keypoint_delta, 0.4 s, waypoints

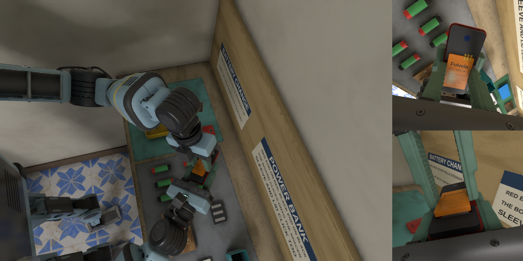R 69 630 194, 46 0 89, 83 -37 -42, 46. L 53 604 187, 30 92 -25, 82 -38 -42, 33. Base. Camera 797, 6 90 43, 100 -7 0

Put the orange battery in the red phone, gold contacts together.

R499496500507497495491504503 L496508487504504525520496517 B500500500
